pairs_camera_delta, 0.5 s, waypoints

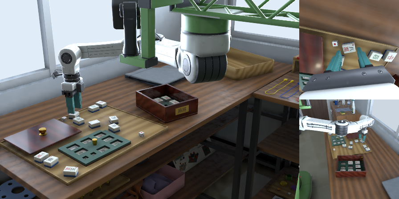R -312 35 1574, 1 93 37, 31 -36 88, 48. Base. Camera 675, -1 -93 -38

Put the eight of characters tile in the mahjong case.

position x=+0 y=+21 z=+10 rotation rx=+0.0 ry=-0.9 rz=-0.3 | base forward=+0 left=+0 turn_left=+0.0
